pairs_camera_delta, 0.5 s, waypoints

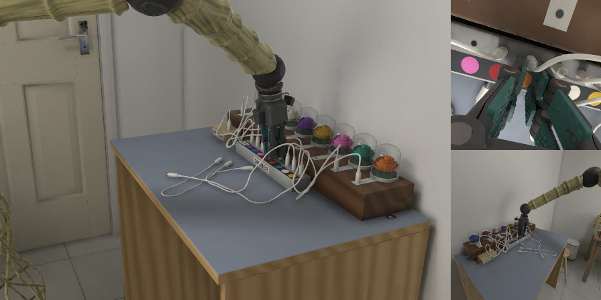R 135 2 1480, 11 91 41, 43 33 -84, 11. Base. Camera 591, 1 -94 -35

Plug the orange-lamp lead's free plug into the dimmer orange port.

position x=-4 y=+9 z=+2 rotation rx=+1.2 ry=+0.7 rz=-2.2 grip=-11 | base forward=+0 left=+0 turn_left=+0.0
